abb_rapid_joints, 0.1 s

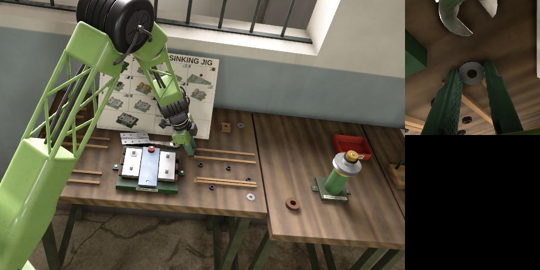R joints -9 35 117 -56 22 -62, 813 48 5, 30 -27 -92, 82 56 10, 26. Torso joints 539. Base. Camera 17 -529 1003, 60 42 -68, 67 -73 15
MoveAbsJ [-9.4,34.7,117.0,-55.7,22.3,-62.3], vmax, fine, tool0;
g_MoveTo 26.5;
Set_torso [538.5];
Set_base [0.0,0.0,0.0];

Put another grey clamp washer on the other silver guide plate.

MoveAbsJ [-9.5,34.6,117.0,-55.6,22.3,-62.3], vmax, fine, tool0;
g_MoveTo 23.3;
Set_base [0.1,-0.1,0.0];
